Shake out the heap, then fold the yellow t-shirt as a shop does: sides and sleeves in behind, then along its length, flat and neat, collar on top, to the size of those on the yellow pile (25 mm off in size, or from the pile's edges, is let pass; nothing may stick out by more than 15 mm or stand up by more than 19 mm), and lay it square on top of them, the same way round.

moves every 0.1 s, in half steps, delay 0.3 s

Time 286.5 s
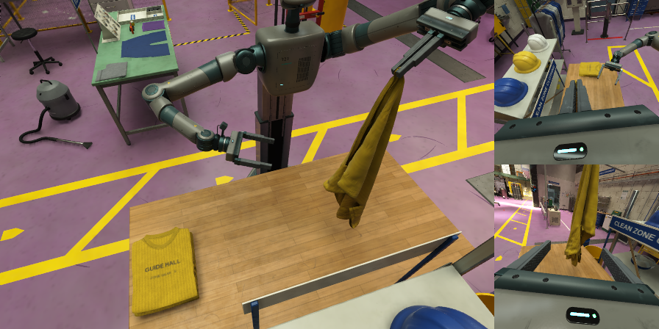C549 R517691429598518487487500401128e391668498 L593597410427557462454500589005e664595510

hold
hold
hold
hold
hold
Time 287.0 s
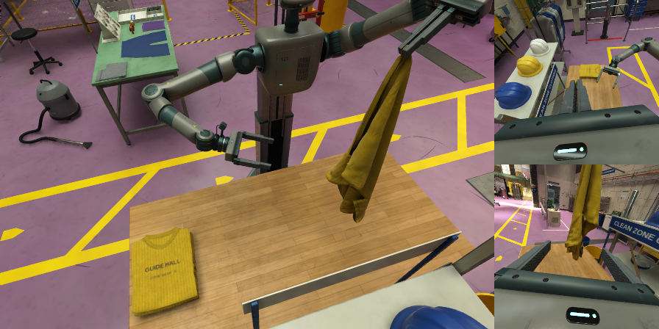C549 R516691429598518487487500401128e391668498 L593582410427558463454500589005e654588508

L499496506
hold
hold
hold
hold
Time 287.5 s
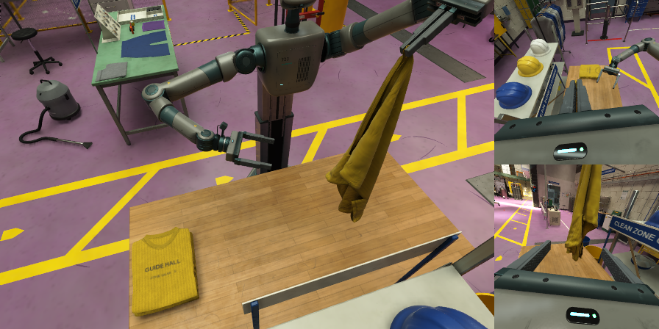C549 R517691429598518487487500401128e391668498 L593582410427557463454500589005e654588508

hold
hold
hold
hold
hold
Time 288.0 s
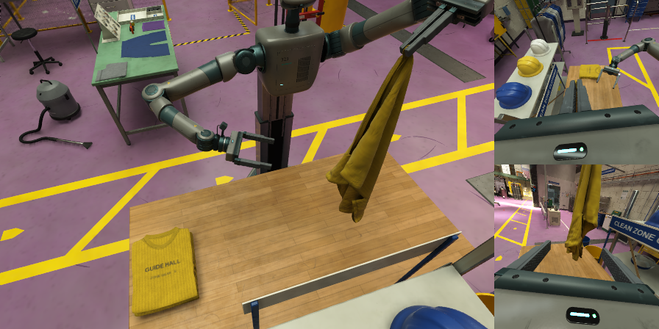C549 R517691429598518487487500401128e391668498 L593582410427557463454500589005e654588508

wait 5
R504504505500502500460 L503498504500496500500
R507512504500502500460 L503498504500490500500
R513524505500502500460 L504498502500482500500
R516534504500502500478 L503498504500478500500
R520540506 L502498501500474500500
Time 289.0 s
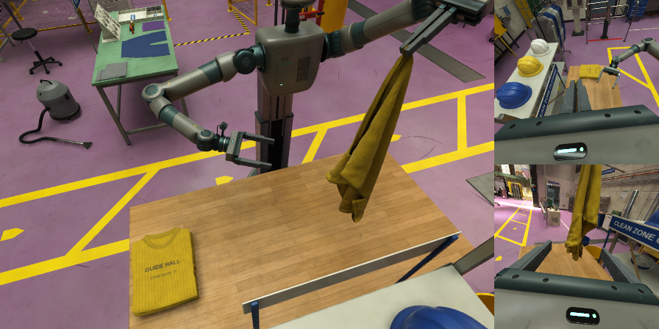C549 R517692429598518486486500401108e391668498 L593582410427557462454500589005e654588508

R521542504500504500500 L502496501500472500500
R521542504 L502496501499470502500
R521542504500504500500 L502498501500470500500
R521544504 L503498504500470500500
R521544504500504500500 L504498502500470500500
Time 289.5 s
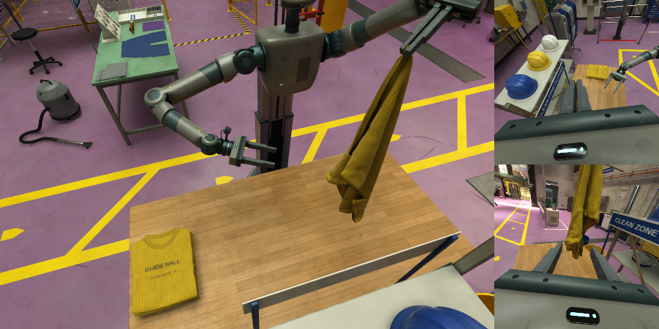C549 R519698429597518485485500401070e392673497 L593582410433558453442500582005e658585514

R521544504500504500500 L504498502500470500500
R521544504 L504496502499470502500
R521544504499504502500 L505496503500470500500
R521544504 L505496503500472500500
R521542504500504500500e516528490 L505496503498472499500e476462533
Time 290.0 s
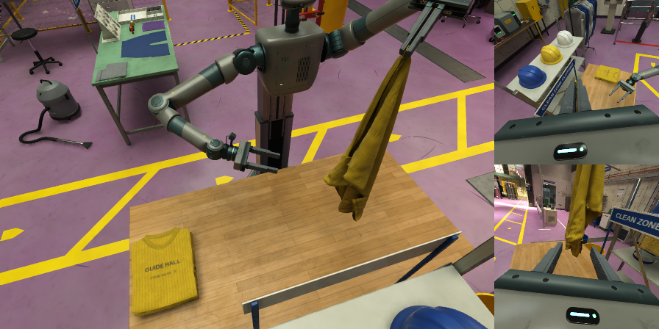C549 R524708429597517483482500402070e394680495 L593583409445558439426500567005e659580521

R521542504500504500500e516530490 L503498504500470500500
R519542503 L504498505500470500500
R519542503500504500500 L504498505500470500500
R521544504 L504498505498470499500
R521542504500504500500 L505498503498472499500
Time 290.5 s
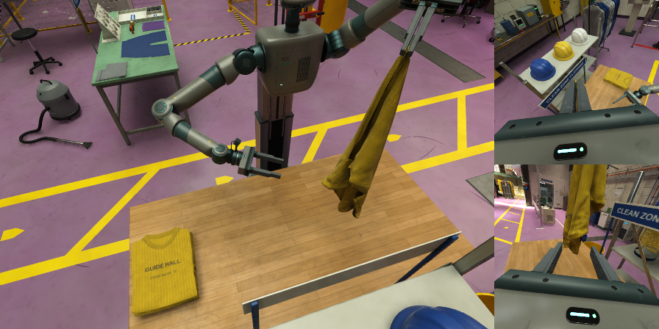C549 R527715429597517481480500402070e397686494 L594582408456557431415500553005e656573528

R519536503 L505498503500474500500
R514528503 L504496505500480500500e475482509
R510518503499502502500 L504496505500486500500
hold
hold
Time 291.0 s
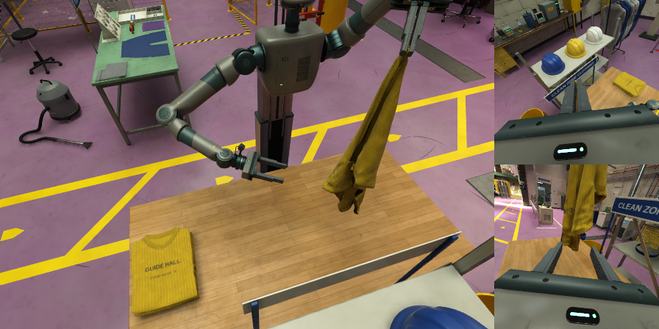C549 R531725429596517478478500402070e400693494 L594583408472557423406500535005e650566535

hold
hold
hold
hold
hold
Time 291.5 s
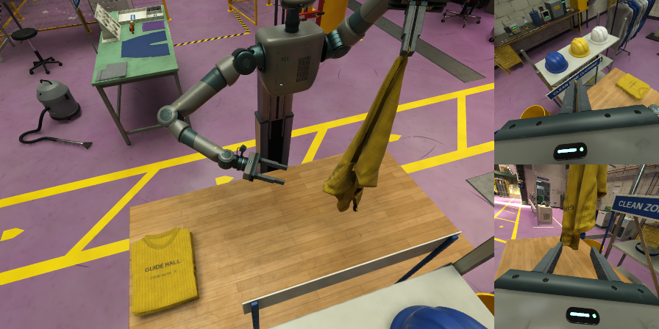C549 R532726429596518478477500403070e401695494 L594582408475557422405500531005e648564536

hold
hold
hold
hold
hold
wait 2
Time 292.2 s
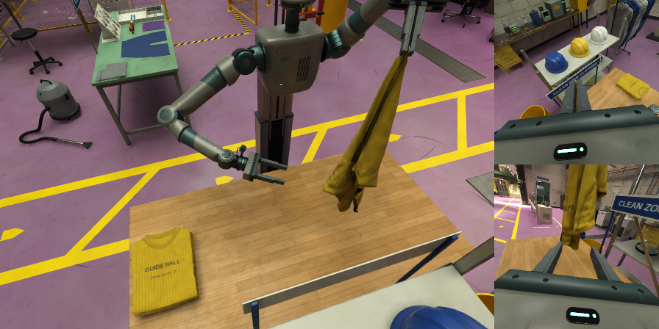C549 R532726429596518478477500403070e401694494 L594582408475557422405500531005e648564536

hold
hold
R517498507500506500500
R537498508500512500500
R565496514500520500500
R587494516500528500500
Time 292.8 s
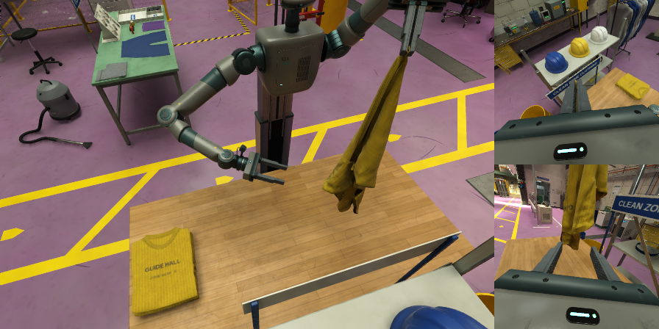C549 R532726429596518478477500403070e401694494 L594582408475557422405500531005e648564536

R599492518499534497500
R602492517499536497500e567518420
R603496506500534500500e583534419
R599500495501528503500e595544421
R588504487501522503500e591544433
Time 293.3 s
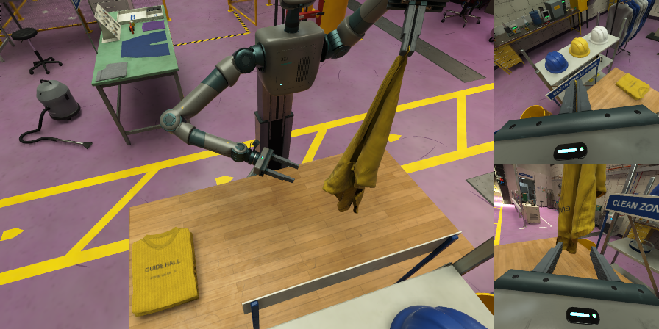C549 R543726430592517465465500406070e406695487 L594582408475557422405500531005e648564536

R570504487501516503500
R546502490
R524498497500506500500
hold
hold
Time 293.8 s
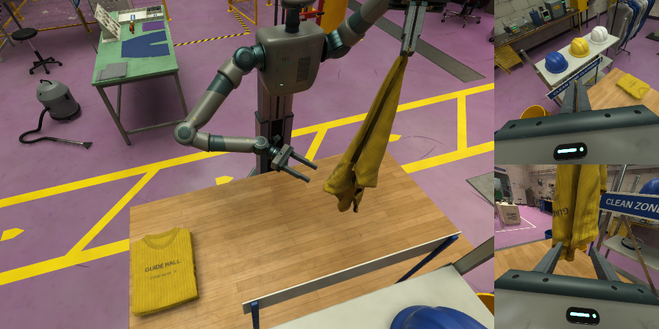C549 R563726429584517448447500415070e421703473 L594583408475557422405500531005e648564536

hold
hold
hold
hold
R500498500
hold
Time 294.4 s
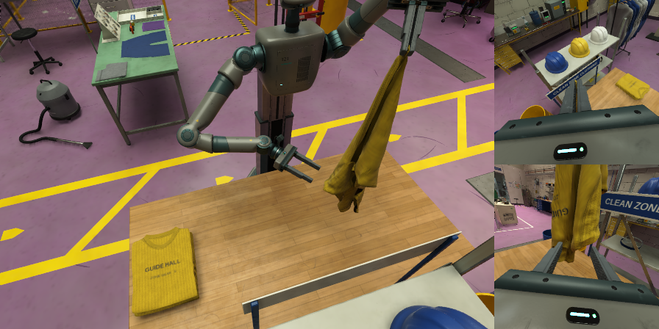C549 R564726429583517447446500416070e425704472 L594582408475557422405500531005e648564536

hold
hold
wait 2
R504500500500500500490
R521502490
R539504477
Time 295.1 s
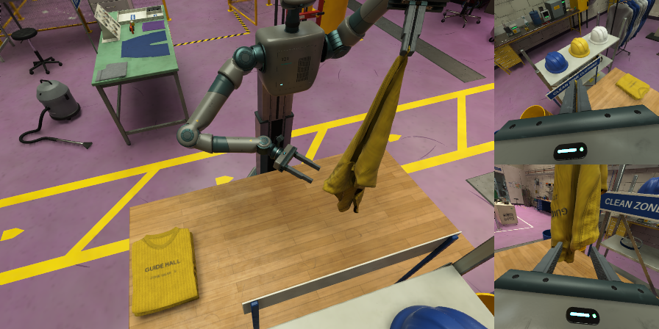C549 R564726428583517447446501416070e425704472 L594582408475557422405500531005e648564536

R556506466499500502500
R561508460
R565508457
R561506460
R546504472
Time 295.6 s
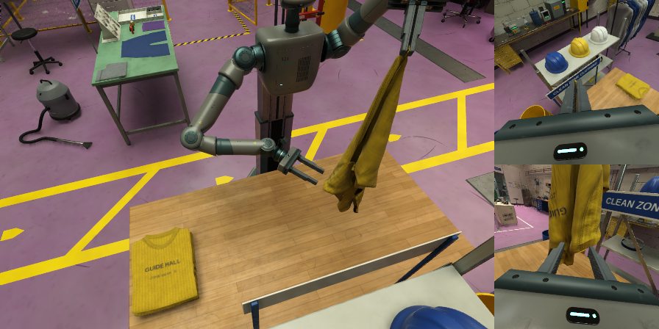C549 R570728425583517447446500416060e429705469 L594582408475557422405500531005e648564536

hold
hold
R502498501500500500485
hold
hold
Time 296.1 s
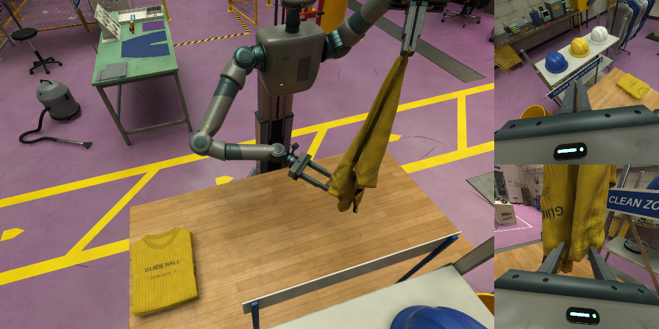C549 R579729418583518447446500416060e439707463 L595583408475557422405500531005e648564536

R501498503
hold
hold
R500498504498500499484
hold
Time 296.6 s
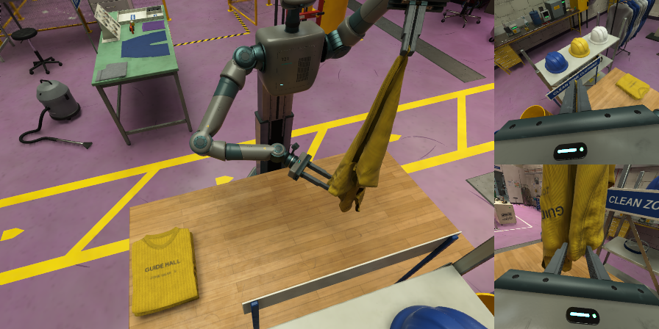C549 R579729418583518447446500416045e440707463 L594582408475557422405500531005e648564536

hold
hold
hold
R501498503500500500490
R501498503500500500490
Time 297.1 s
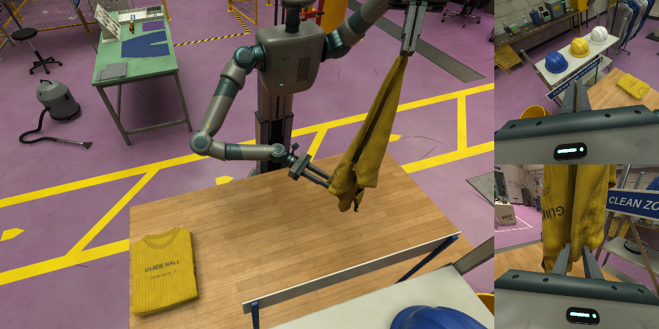C549 R579729418583517446446500416029e440708463 L594582408475557422405500531005e648564536

R501498503500500500494
hold
hold
hold
R499498502500500500493
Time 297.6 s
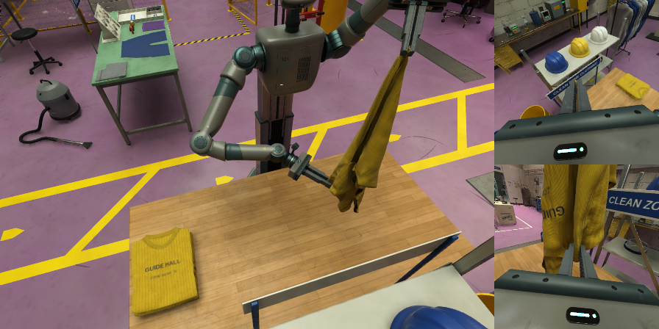C549 R579729418583517447446500416014e440708463 L594582408475557422405500531005e648564536

R499498502500500500493
hold
hold
R501496503
hold
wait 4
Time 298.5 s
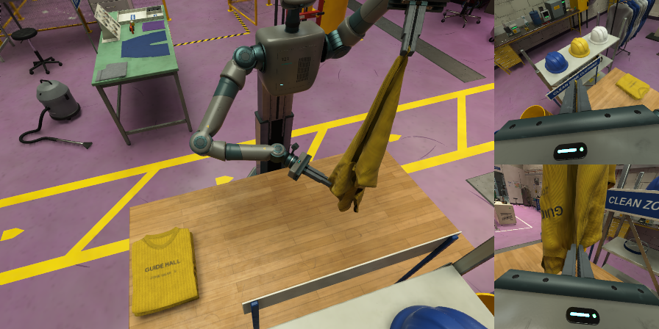C549 R579729418583517446446500416005e440708463 L594582408475557422405500531005e648564536

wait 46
R487490502499494502500 L510500507500496504500
R473482504499486502500 L519502512500490509500e516506504
R452468502501474503500 L532506517501482516500e528508512
R435456504501464503500 L543506522502476522500e535512516
R421448504501458503500 L550508526503472524500e537514519
R416444506501456503500 L554510526503470524500e539516520
R414442505501456503500 L554512526505468525500e538516518
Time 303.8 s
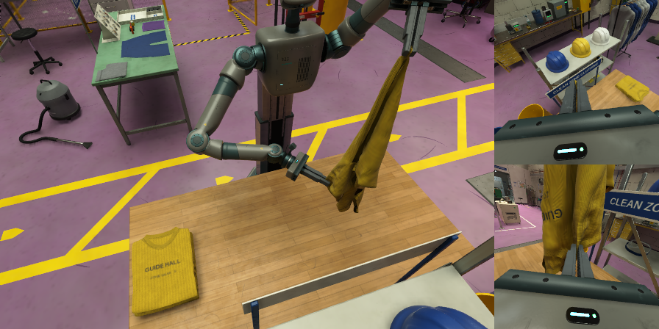C549 R576727418586518451451499413005e435703463 L597583409476557421404497527005e650564537

R413442507501454503500 L554512526505468525500e539516516
R412442504501454503500 L556512527504468527500e539518516
R414442505502456505500 L556512527502468526500e541522517
R425436501499468511500 L561518530504468527500e543526518
R441428496497482519500 L565522531504466527500e547530518
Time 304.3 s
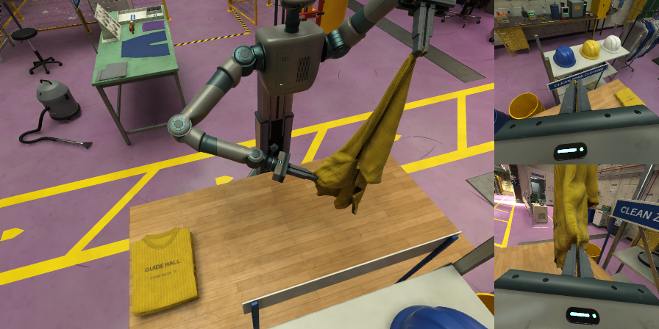C549 R562718418595519474474499403005e420683464 L605585413482555419402482510005e657567542

R455422492493492526500 L570526534503466529500e549530519
R464420490491500529500 L571530537503466529500e552534518
R468418488491502531500 L574530536503466529500e552536518
R469418486491504531500 L573532538505466530500e546534520
R465416484491504531500 L571532537505464530500e544534519
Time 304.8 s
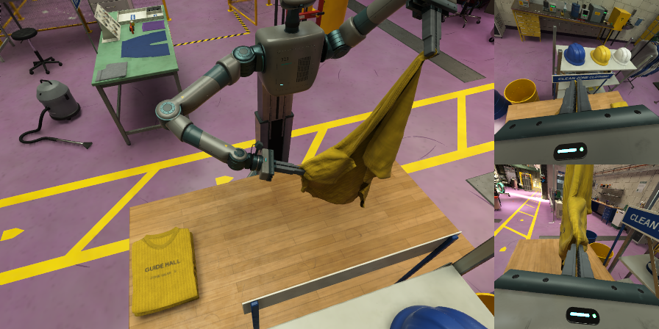C549 R547705417596527496496498400005e413665466 L618589418491554417408463486005e666571547

R465416484491504531500 L569532536505464530500e544536516
R464414483491504531500 L569532536503464529500
R465414484491504531500 L569532536503464529500
R465414484488506532500 L569534536503466529500e535532520
R467414485486506531500 L566534537503466529500e536538512
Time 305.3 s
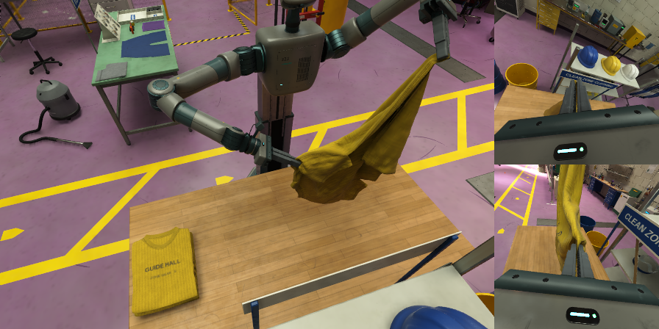C549 R540689414589545492496491401005e411643467 L631596424499555417423447465005e675578552

R472414485482506531500 L557540534505466530500
R476416485478506529500 L545542530503464529500
R480414487475506530500 L535546527503464529500
R480414487474506529500 L530548529504464527500
R480412487472506528500 L527546530503466529500
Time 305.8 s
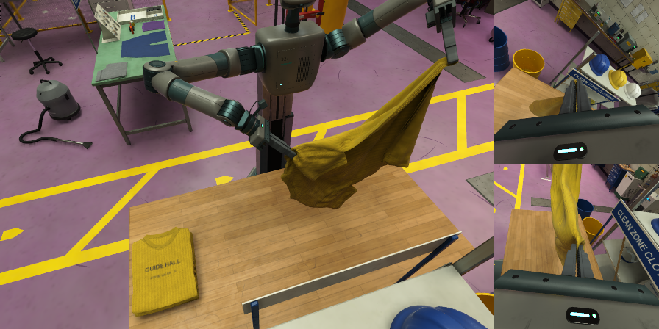C549 R534675411579560486495483402005e412626470 L643602430507557418442436450005e683585556

R480412487472506528500e527424518 L527548530505466530500
R481412488472506528500e528424519 L529548531505466530500e517522502
R482412486472506528500e528434515 L530550529505466530500e521530495
R482412486472506528500e527448509 L530548529503466529500e521530495
R482412486472506528500 L528550528503464529500
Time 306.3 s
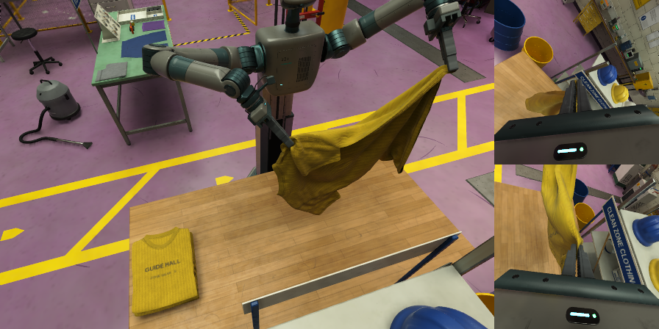C549 R530657408564571471497465407005e415612474 L650612435514562423471428437005e686587558

R480410487472506528500 L528550528503464529500
R480410487472506528500 L525548529504466527500
R480420490475506523500 L522542527503470524500
R485436494479504518500 L518532523503476520500
R490460497487504511500 L512520515
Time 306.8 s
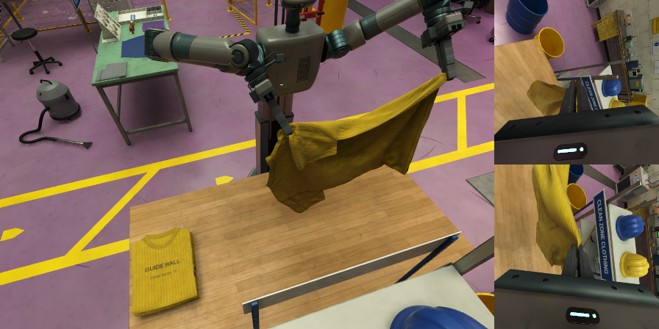C549 R526640404548575455502448415005e420600477 L656622440519567428501427432005e689592559

hold
hold
R497496501
hold
hold
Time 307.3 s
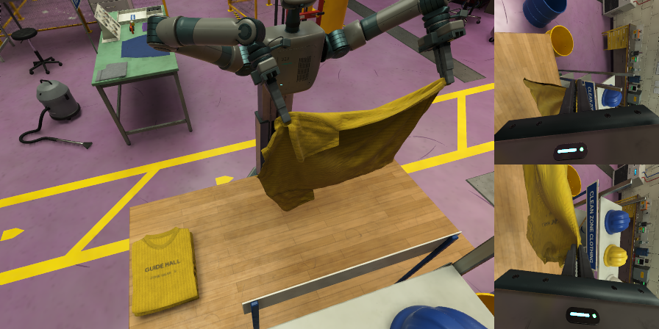C549 R524629403538574445506438422005e424593479 L660628444521570432520429432005e691595560

L498498504499500502500
hold
hold
R497498505
hold
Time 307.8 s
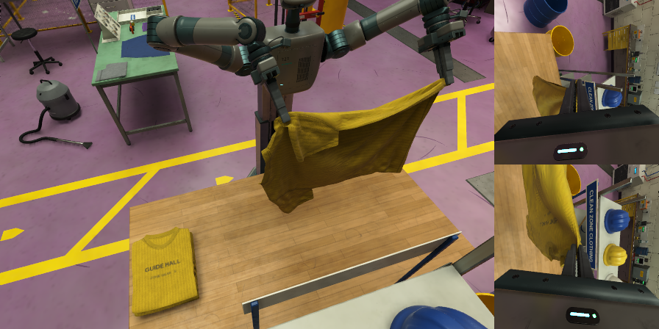C549 R524629403538574444506438422005e424593479 L660628444521571432520429432005e691595560

hold
hold
hold
hold
hold
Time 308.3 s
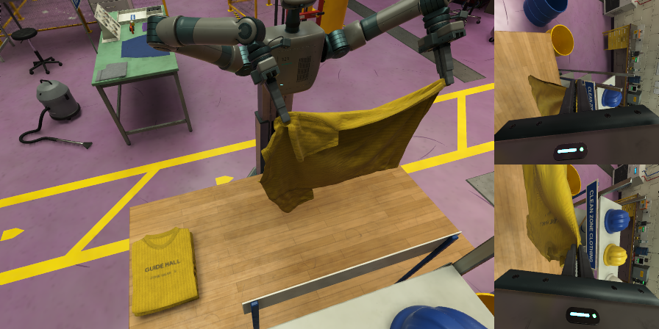C549 R523629403538574444506438422005e423593480 L660629444521571432521429432005e691595560

hold
hold
hold
hold
hold
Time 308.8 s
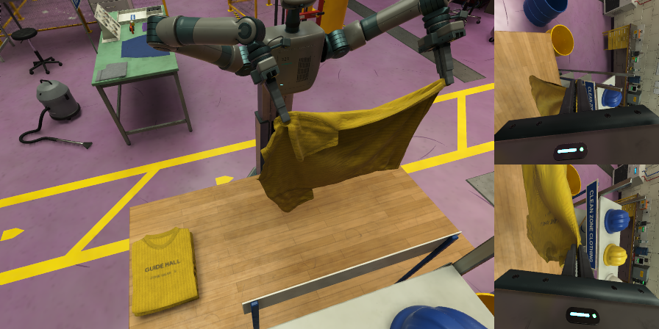C549 R523629403538574444506438422005e423593480 L660629444521571432521429432005e691595560

hold
hold
hold
hold
hold
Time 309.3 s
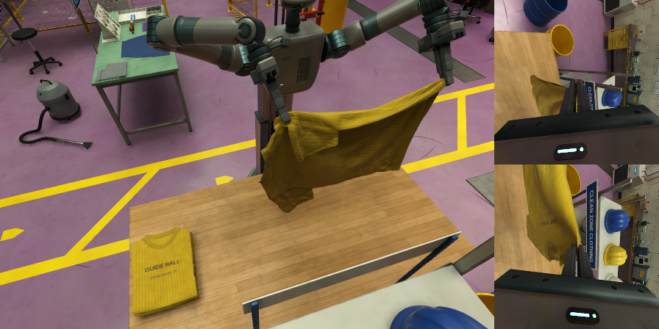C549 R523629403538574444506438422005e423593480 L660629444521571432521429432005e691595560

hold
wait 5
R495496502 L502496505
R491496500 L506496505
R489496499 L508496506
R488496498 L510498507500498500500
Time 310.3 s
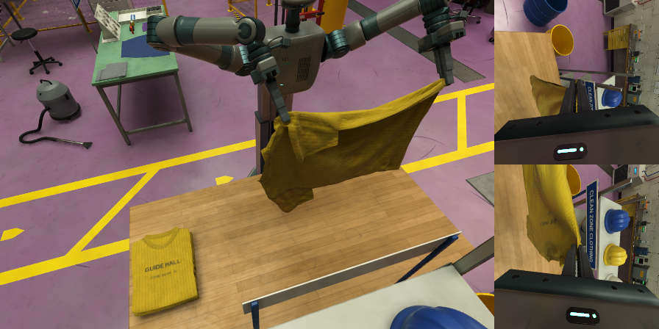C549 R523629403538574444506438422005e423593480 L660629444521571432521429432005e691595560

R488498498 L510498507
R488498498 L511498506
hold
hold
hold
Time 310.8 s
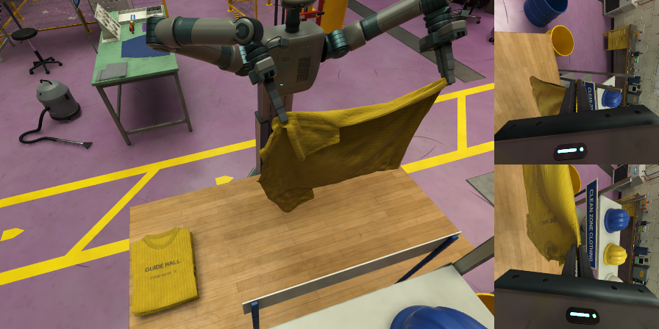C549 R522629402538574444506438422005e422594480 L661628444521571432521429433005e692596561

L500498504
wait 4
L496498503
hold
hold
hold
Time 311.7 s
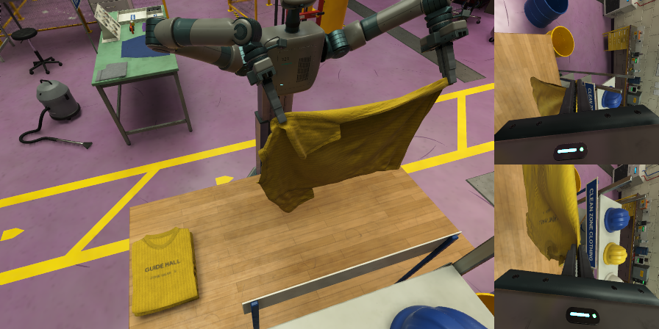C549 R521629402538574444506438422005e422595480 L662628445521571432521429433005e692596561

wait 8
R493498501 L504498505
R488490501 L510490507
R487448500 L510448507e491482504
R490408502 L506408505e478464502
R495410504 L502410505
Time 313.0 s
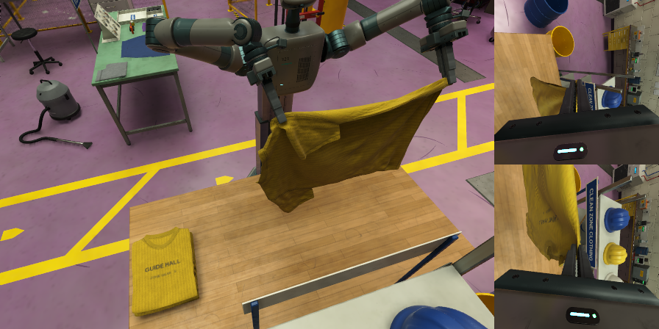C549 R520629402538574444506438422005e422595480 L662629445521571433521429433005e692596561

R497454505 L500454504
R498562504 L501560503
R500648500 L500648500e535558493
R500654500 L500654500e536560496
R502588501 L497588501e520534497
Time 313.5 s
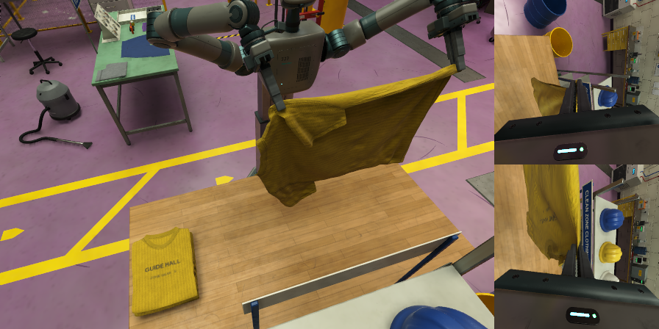C549 R519617402538574444506438422005e423591481 L663617445521571433521429432005e690592562

R500454504 L497454505e488482501
R497352510 L497352510e464444499
R496342512 L496342512e461440498
R498406512 L495406509e476464494
R500540504 L498540504e510516494
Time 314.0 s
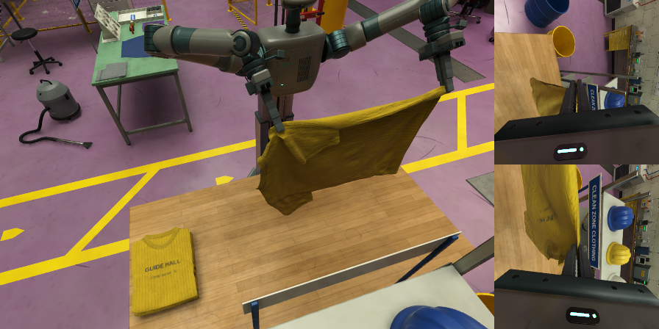C549 R519633400537574444506438422005e420598479 L664633444521571433521429433005e694599562

R500644496 L502644496e535554493
R501654494 L502656496e537560494
R502596501 L498598499e523538499
R501502507498498499500 L497502505e502502501
R495438513 L496436512e487478500
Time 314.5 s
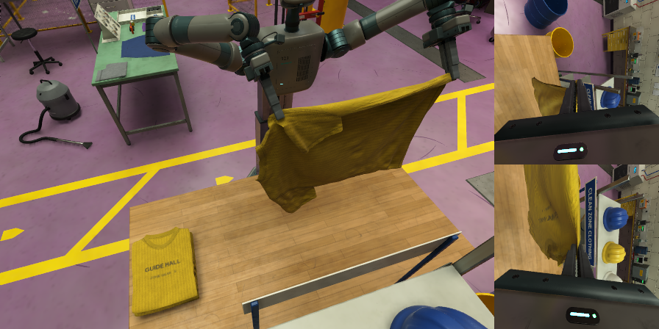C549 R519630401537574444506438422005e422595480 L663629445522570433521429433005e692595562

R496428512 L496426512e485474499
R498450508
hold
R502494496
hold
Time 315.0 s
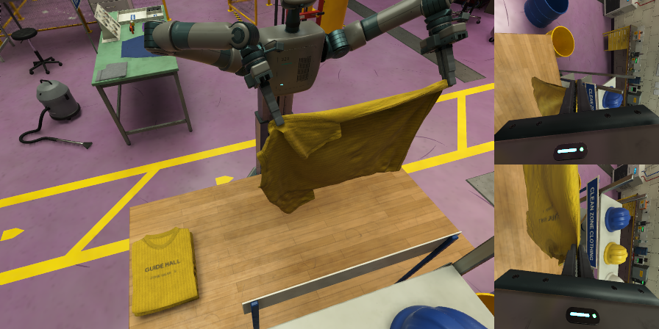C549 R519630402538574444507437422005e420597480 L663629446521571432521429433005e693597562

hold
hold
hold
hold
hold
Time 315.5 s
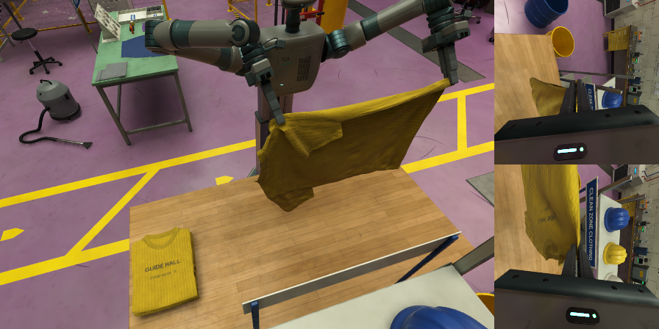C549 R519629401538574444507438422005e421596480 L663629444521571433521429432005e692596562

hold
hold
hold
hold
hold
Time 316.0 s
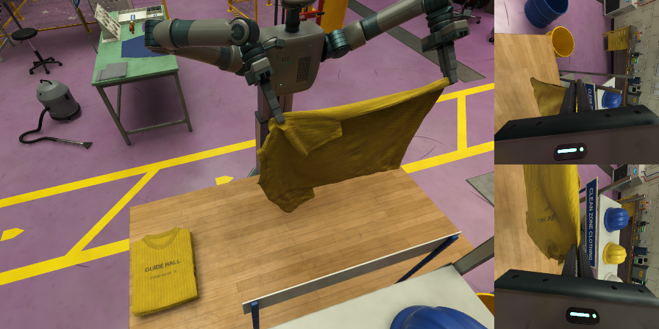C549 R519629401538574444507438422005e421596480 L663629445521571432521429433005e693596562

hold
hold
hold
hold
hold
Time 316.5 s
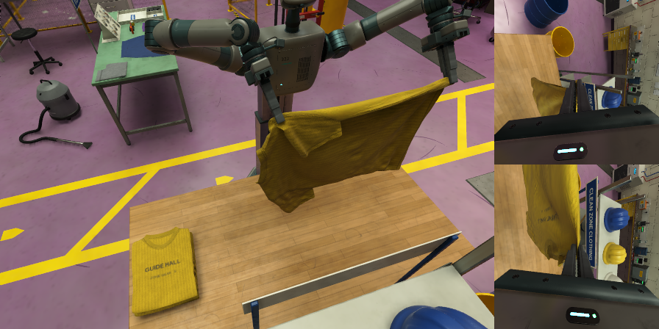C549 R519629401538574444507438422005e421596480 L663628445521571432521429433005e693596562

R498498504
hold
hold
hold
R502500492 L504500493
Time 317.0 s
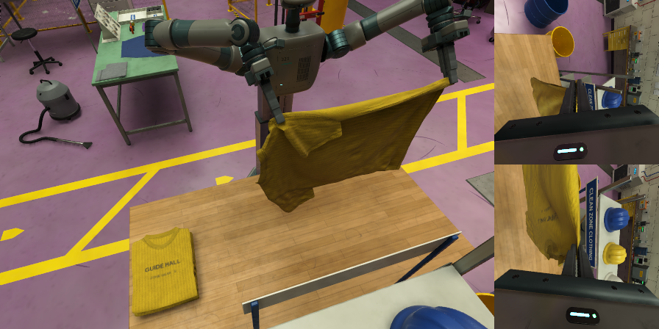C549 R519629401538574444507438422005e421596480 L663629445521571433521429433005e693596562

R505504478 L508504480
R512508459497500501500 L513508462
R516512443496502500500 L517512446
R519512433 L523514435
R521514430496502498500e538500466 L523514431e488500449
R520512431495502497500 L523514431e487500448
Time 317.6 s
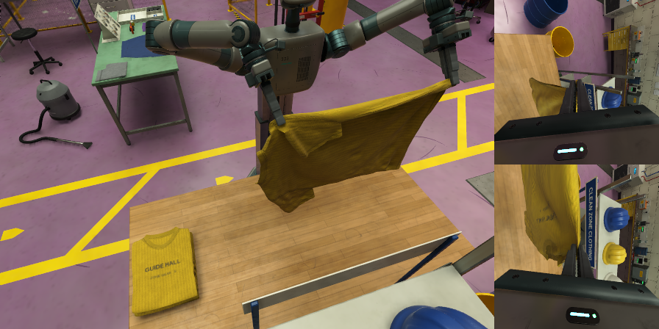C549 R520629399538574444507438422005e422596478 L664629442521571433521429432005e692596560

R518512431 L523514433e487500448
R518512431 L523514435e486504445
R518512431494502499500 L523514433e486506445
R521514430 L523514431e483508442
R521514430494502499500 L524514429e483508442
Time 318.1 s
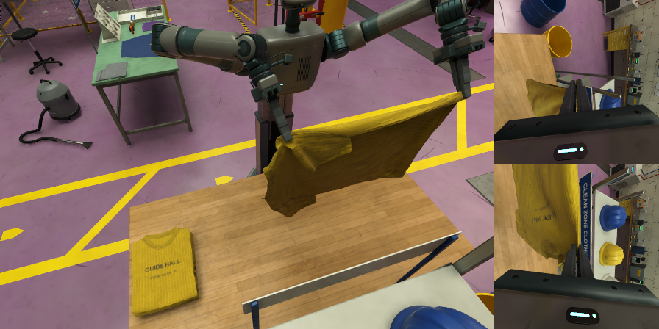C549 R524632385538572442506436424005e429596472 L668632429521571433521430432005e690596551

R521514430 L523514431e482510439
R519512429495500497500 L523514431e481512441
R519512429495502497500 L522514432e479514440
R518514431 L522514432e479518437
R520518431 L522518432e477518436
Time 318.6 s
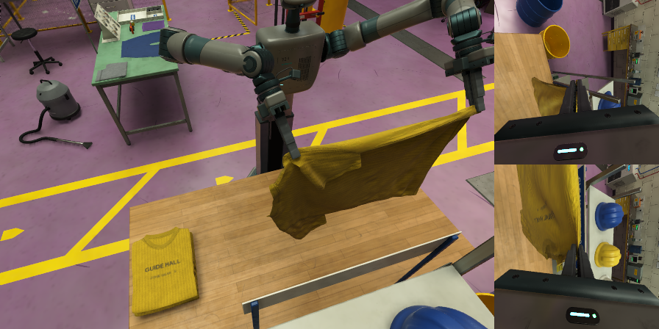C549 R528636370538571440505434425005e437597465 L673636415521571433521430432005e687597540

R521522434 L521522434e477520436
R521526434 L523526435e477524436
R520528436 L520528436e475526435
R518528435 L520528436e474530437
R518530435 L520530436e472532433
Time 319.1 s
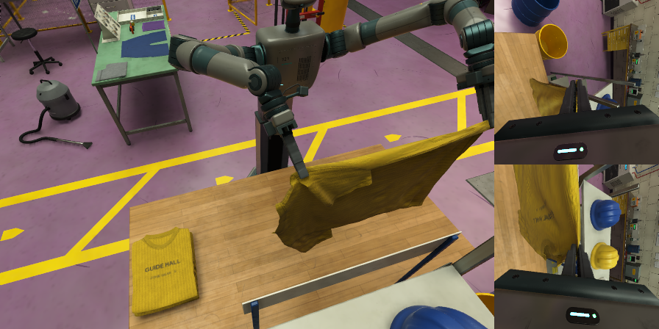C549 R532639356538569438503432426005e446600458 L677639401521571433521430432005e683600529

R518528435 L520528436e470534432
R520530436 L520530436e467536433
R519532438 L519532438e464538430
R518536439 L520534440e465542432
R518538444 L519538442e464546434
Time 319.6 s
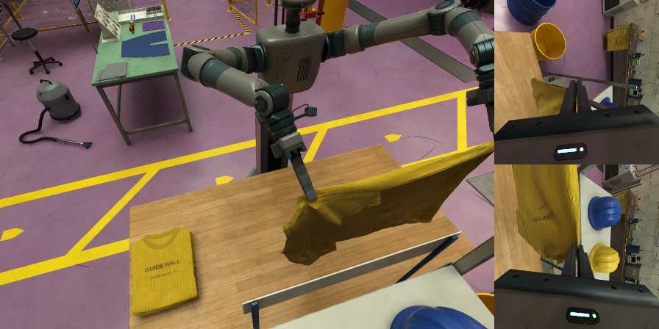C549 R536645344538569438503432426005e456606450 L681645389521571433521430432005e679605518

R516540447 L517542446e464550439
R514538456 L514538456e467546442
R511530465 L510532467e470538453
R506518480 L507518481
hold
